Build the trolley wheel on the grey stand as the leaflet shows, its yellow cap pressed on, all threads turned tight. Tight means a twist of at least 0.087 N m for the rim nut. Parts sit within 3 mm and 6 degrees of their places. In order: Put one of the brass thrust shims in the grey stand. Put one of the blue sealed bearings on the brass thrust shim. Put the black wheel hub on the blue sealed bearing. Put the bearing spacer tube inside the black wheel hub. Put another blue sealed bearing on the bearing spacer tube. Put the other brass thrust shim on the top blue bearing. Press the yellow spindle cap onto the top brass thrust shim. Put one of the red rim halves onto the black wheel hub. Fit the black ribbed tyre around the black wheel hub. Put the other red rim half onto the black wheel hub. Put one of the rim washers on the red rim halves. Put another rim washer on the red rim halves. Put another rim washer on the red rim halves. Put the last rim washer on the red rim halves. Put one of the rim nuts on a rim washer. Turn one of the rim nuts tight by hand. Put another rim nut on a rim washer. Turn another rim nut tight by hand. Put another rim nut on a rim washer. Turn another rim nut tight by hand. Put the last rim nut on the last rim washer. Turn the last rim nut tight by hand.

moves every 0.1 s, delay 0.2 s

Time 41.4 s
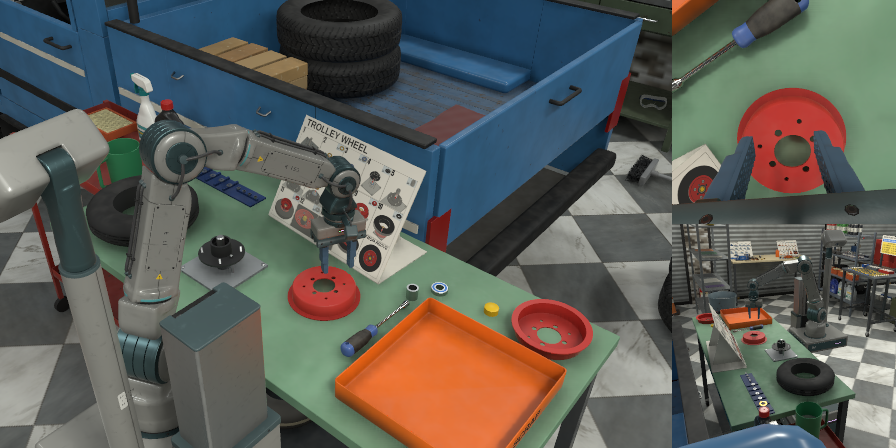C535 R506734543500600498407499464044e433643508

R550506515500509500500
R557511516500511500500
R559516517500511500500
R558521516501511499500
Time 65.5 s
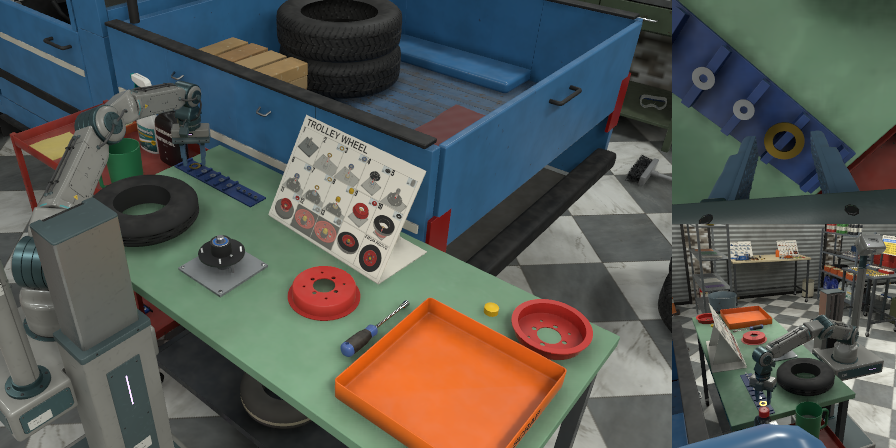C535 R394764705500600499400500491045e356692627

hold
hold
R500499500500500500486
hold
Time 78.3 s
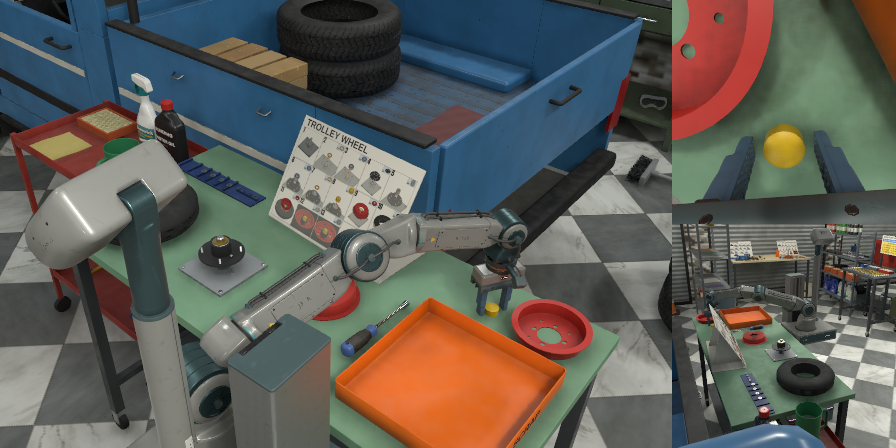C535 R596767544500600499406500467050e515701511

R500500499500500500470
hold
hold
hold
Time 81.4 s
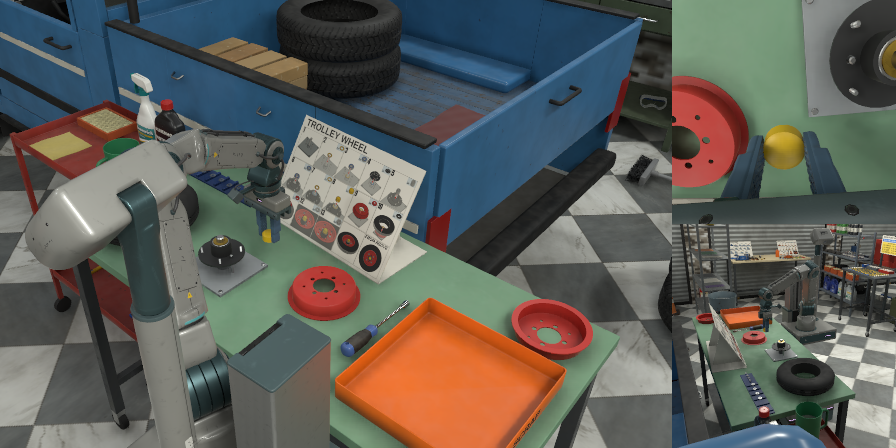C535 R454736578501600500431501572032e418651502

R454506512500510501500e476510503
R472509507500507501500
R486510504
R495507501500502500500
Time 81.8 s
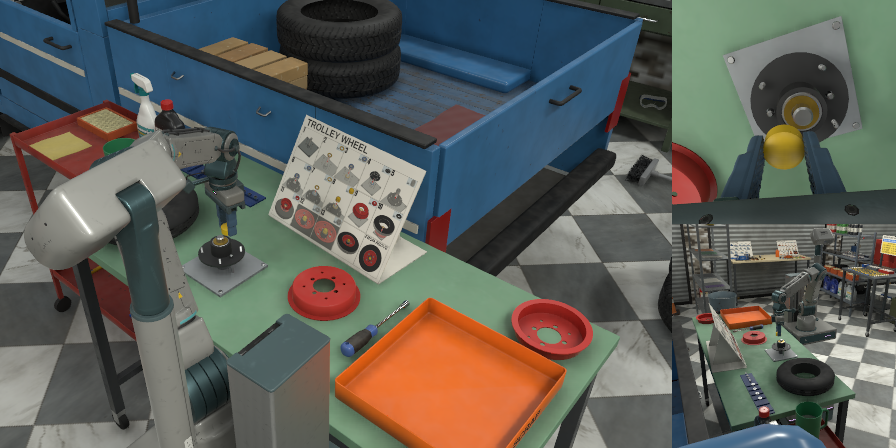C535 R436738582501600500442501581032e408655502

hold
R500500500500500500500
hold
hold
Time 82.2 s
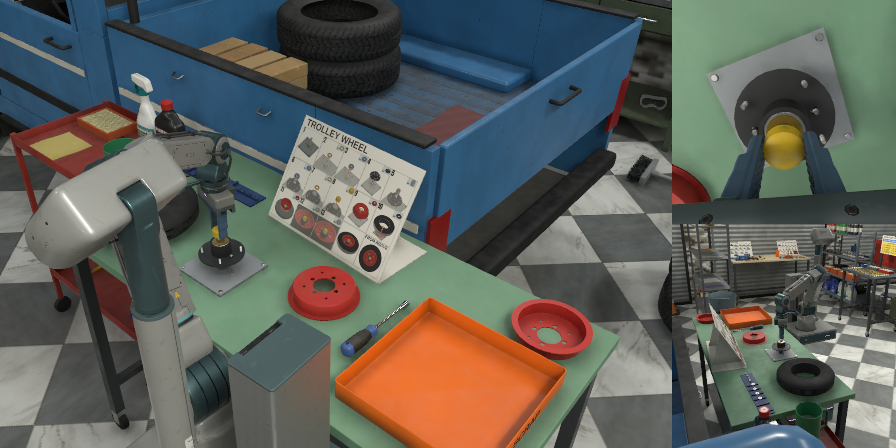C535 R434740583501600499444501583032e407656503

R500502500
R500505500
R500507500
R500507500
R500507500
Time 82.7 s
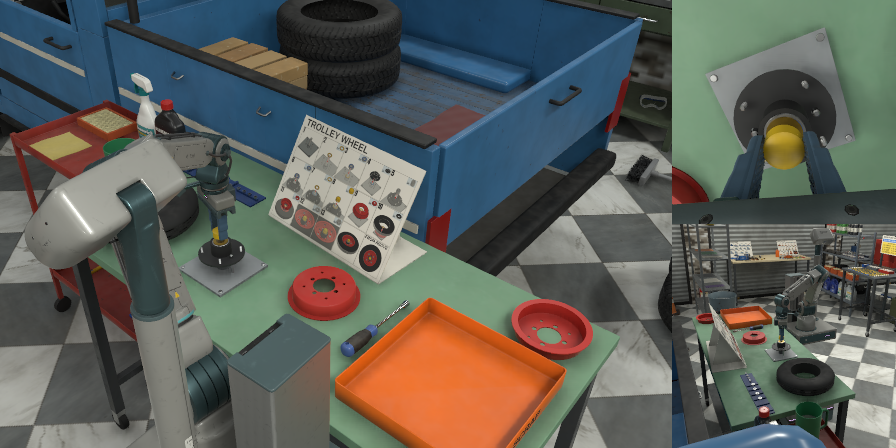C535 R434742583501600499444501583032e407656503

R500507500
hold
hold
hold
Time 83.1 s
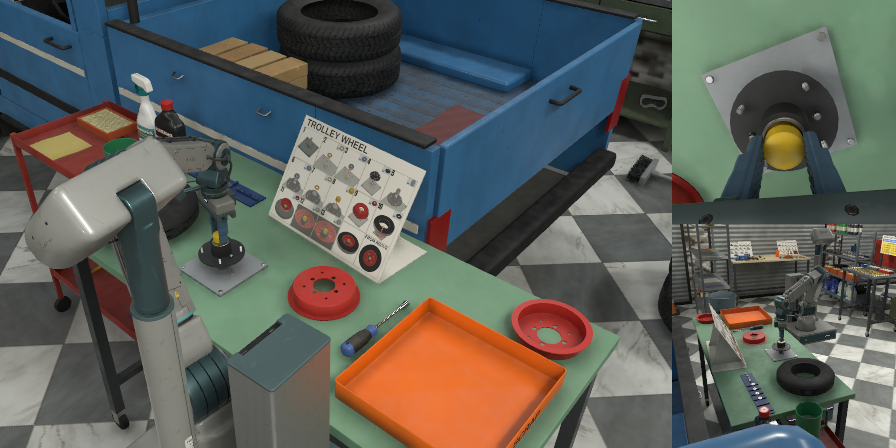C535 R434744583501600499444501583032e407657504

R500502500
R500504500
R500506500
R500507500
R500507500
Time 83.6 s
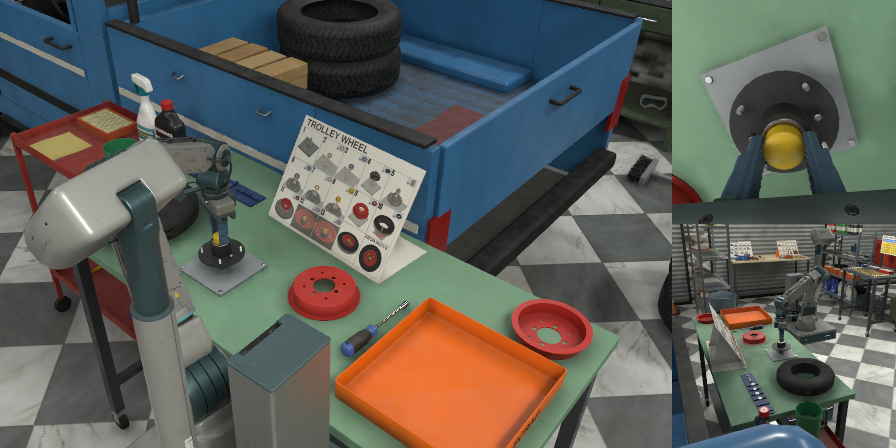C535 R434745583500600500444501583032e407657504

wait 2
R500504499
R500502499
R501500499
R500498499
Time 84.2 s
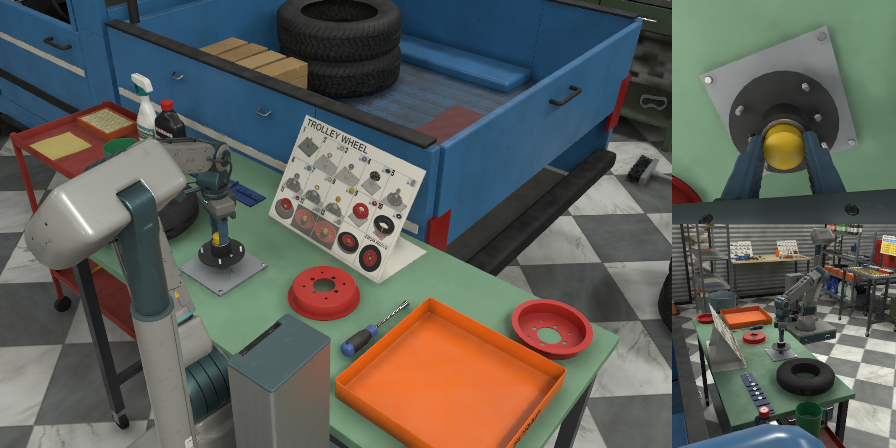C535 R434745583501600499444501583032e407657504

hold
hold
R500498499500499500514
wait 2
R500499500
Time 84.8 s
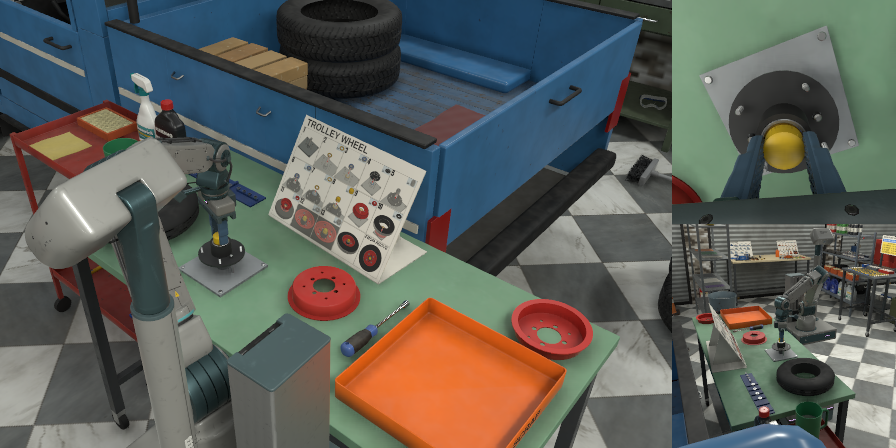C535 R434744583501600499443501582046e407657504

hold
hold
R500493500
R501485499500501501523
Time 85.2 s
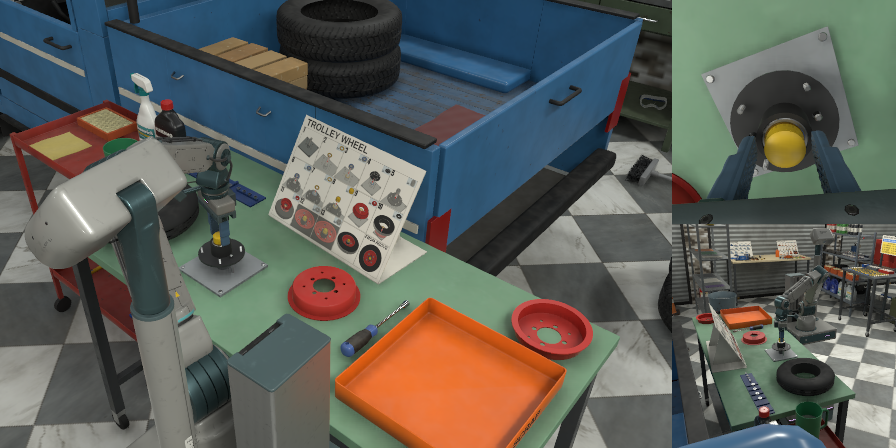C535 R434744583501600499443501582046e407657504

R508475496499505503500
R518471491497511505500
R534478485495520509500
R545490479494527514500
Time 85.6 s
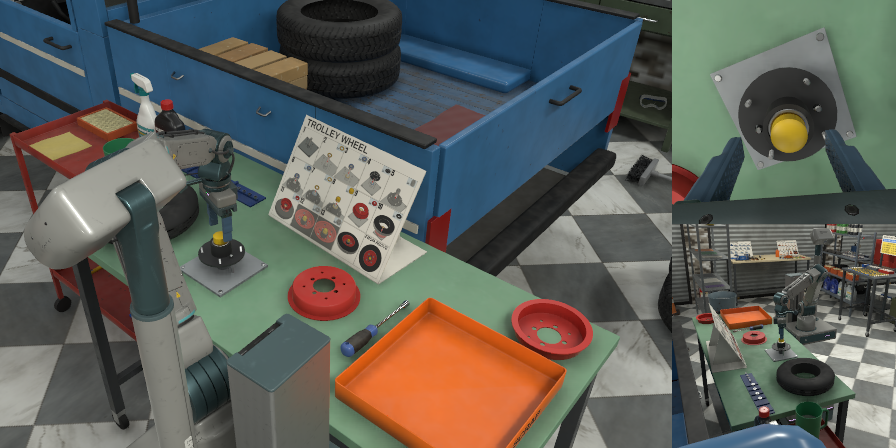C535 R437736581497600498449500586069e411654502

R554500476495531517500e531497511
R556506476496533518500
R555509477499534519500
R556509478501534519500
